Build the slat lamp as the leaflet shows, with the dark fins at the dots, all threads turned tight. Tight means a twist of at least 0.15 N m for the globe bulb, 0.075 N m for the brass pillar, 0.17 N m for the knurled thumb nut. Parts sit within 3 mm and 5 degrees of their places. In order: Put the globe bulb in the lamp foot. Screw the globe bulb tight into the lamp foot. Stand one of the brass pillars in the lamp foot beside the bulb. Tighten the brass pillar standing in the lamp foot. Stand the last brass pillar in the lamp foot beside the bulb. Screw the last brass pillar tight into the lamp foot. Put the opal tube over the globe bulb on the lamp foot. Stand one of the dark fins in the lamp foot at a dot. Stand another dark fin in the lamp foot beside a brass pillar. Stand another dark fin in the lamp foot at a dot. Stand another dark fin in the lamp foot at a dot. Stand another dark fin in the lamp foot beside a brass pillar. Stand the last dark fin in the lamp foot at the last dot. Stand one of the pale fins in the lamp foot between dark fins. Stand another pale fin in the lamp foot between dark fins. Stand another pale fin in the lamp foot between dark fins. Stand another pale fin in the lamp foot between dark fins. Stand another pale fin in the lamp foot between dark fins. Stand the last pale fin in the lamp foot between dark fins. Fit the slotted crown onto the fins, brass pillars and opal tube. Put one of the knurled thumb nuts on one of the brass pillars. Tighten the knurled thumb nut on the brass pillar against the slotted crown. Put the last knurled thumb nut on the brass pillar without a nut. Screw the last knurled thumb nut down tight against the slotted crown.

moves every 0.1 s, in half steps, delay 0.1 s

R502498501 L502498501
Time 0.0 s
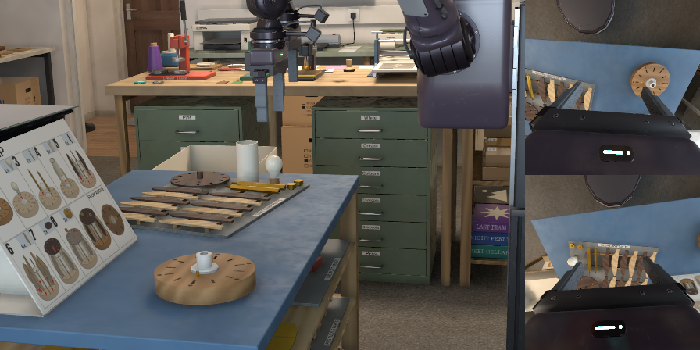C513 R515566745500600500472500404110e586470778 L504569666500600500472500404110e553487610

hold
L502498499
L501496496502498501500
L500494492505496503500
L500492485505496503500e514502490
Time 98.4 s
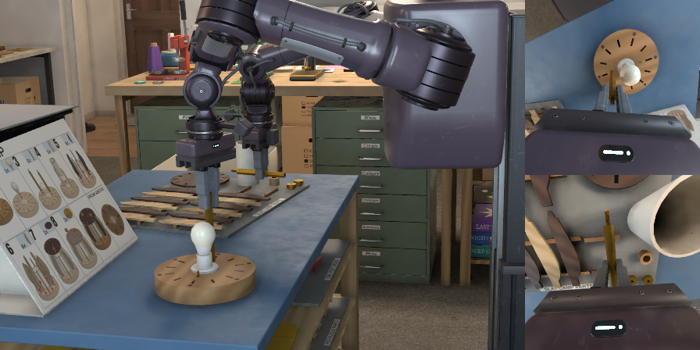C513 R499629785500600500544500590014e560533750 L474605635500600500436500423013e492512566

L501500496500604500500
L501500496500604500500
L501500496500604500500e514472519
L503498495501604502500
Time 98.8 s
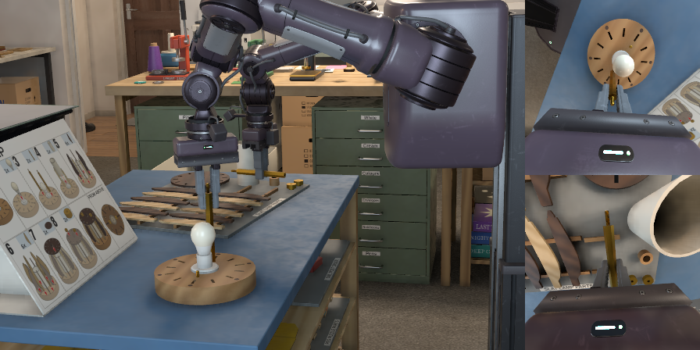C513 R499629785500600500544500590014e560533750 L474605635500600500401500485013e494507568

L503498495501604502500
L501498496499604502500
L503498495499604502500e518472526
L503498495501604502500
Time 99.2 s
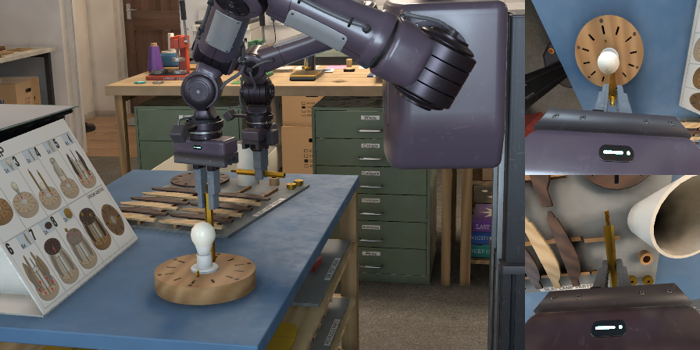C513 R499629785500600500544500590014e560533750 L474605635500600500421500561013e497501570

L503500495501602502500
L503500495501602502500e521474527
L503500495501604502500e516480525
L503500495501604502500e507492517
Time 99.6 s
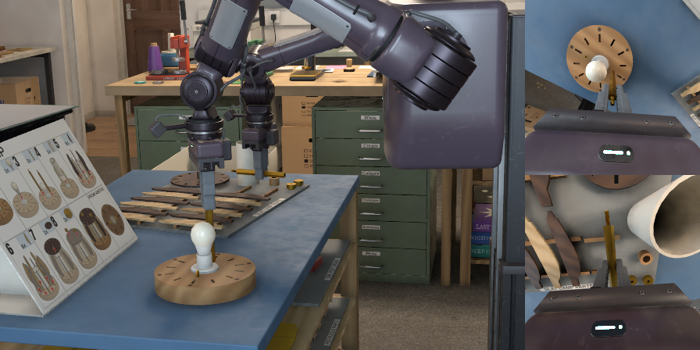C513 R499629785500600500544500590014e560533750 L474605636500600501488500599013e501495574

L503500495501604502500e500502508
L503500495501604502500e497506505
L503500495500604500500e497506505
L503500495500602500500e497504505
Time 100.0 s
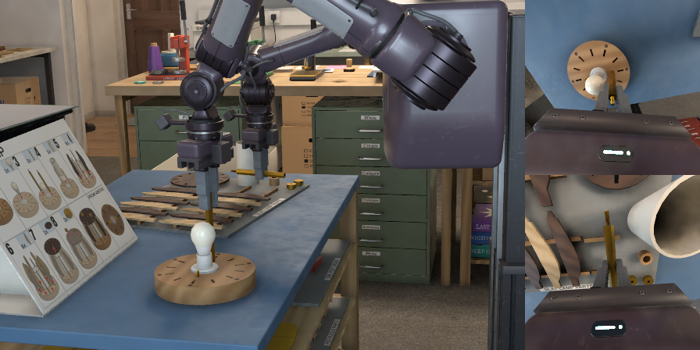C513 R499629785500600500544500590014e560533750 L474605636500600500563500578013e502493576

L503500495500602500500e500504506
L503500495500598500500e500502508
L503500495500574500500e497504505
L502500493500546500500e494508502
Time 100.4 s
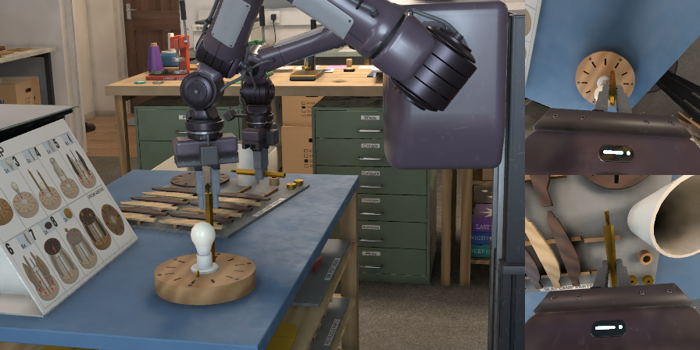C513 R499629785500600500544500590014e560533750 L474605636500600500599500512013e502493576

L502502493500534500500
L503502495500532500500
L503502495500532500500
L502502493500532500500e495508506
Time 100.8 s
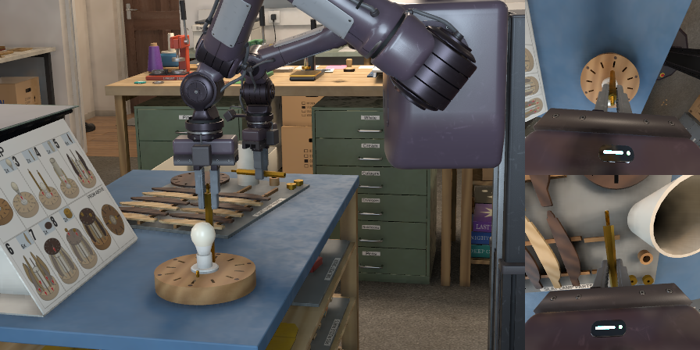C513 R499629785500600500544500590014e560533750 L474605636500600500598500481013e502493576

L503502495500532500500e492512500
L503502495500530500500
L503502495500520500500
hold
